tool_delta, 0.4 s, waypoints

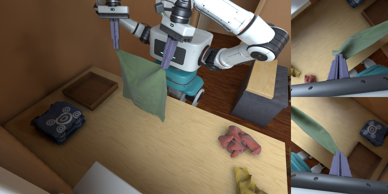R -142 339 684, -2 95 -32, -100 0 5, 2. L 79 338 518, -20 97 -11, -49 0 87, 2. Base. Camera 690, 0 71 70, 100 0 0

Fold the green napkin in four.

R473481494503496493502 L453519492502497493501 B500500500
